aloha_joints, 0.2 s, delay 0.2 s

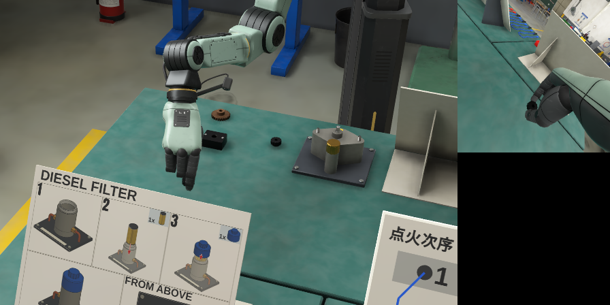R joints -58 33 76 19 -76 -31, 379 620 111, 1 1 -100, 1 100 1, 10, tips 19 37 149, 21 79 150, 8 53 79, -13 49 70. Torso joints 727. Base. Camera 312 1957 1099, -1 -82 -57, -100 0 2
[-1.005, 0.569, 1.321, 0.330, -1.324, -0.549, 0.08, 0.019, 0.037, 0.149, 0.021, 0.079, 0.150, 0.008, 0.053, 0.079, -0.013, 0.049, 0.070, 0.727, 0.000, 0.000, 0.000]

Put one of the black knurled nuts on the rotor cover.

[-1.073, 0.426, 1.650, 0.346, -1.525, -0.517, 0.00, 0.020, 0.046, 0.147, 0.022, 0.069, 0.148, 0.008, 0.054, 0.076, -0.013, 0.052, 0.067, 0.727, 0.000, 0.000, 0.000]
